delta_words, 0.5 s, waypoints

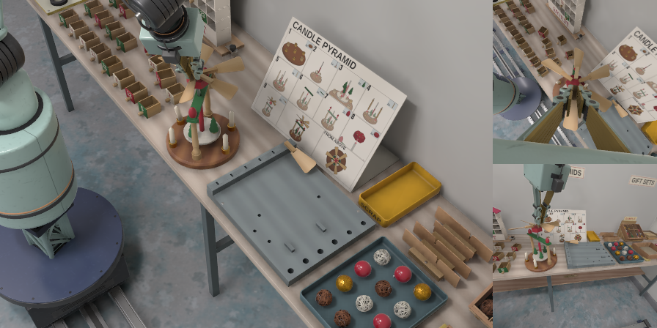R -141 1005 1183, 11 90 43, 99 -5 -16, 10. Base. Camera 1281, -1 75 66, 100 1 0

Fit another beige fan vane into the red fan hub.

R left 1 down 4 near 1 tipaway 0 close 10 B500500500
